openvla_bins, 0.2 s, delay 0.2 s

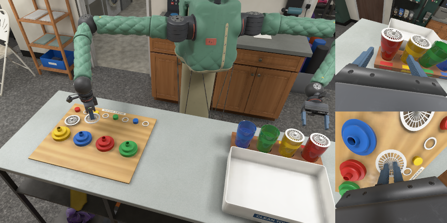R -415 26 1301, -1 74 67, -43 -61 66, 13. L 728 68 1171, -24 86 -44, -97 -18 18, 92. Base. Camera 987, 1 -74 -67

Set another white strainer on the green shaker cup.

161 122 113 128 125 126 19 128 128 128 128 128 128 213 128 128 128
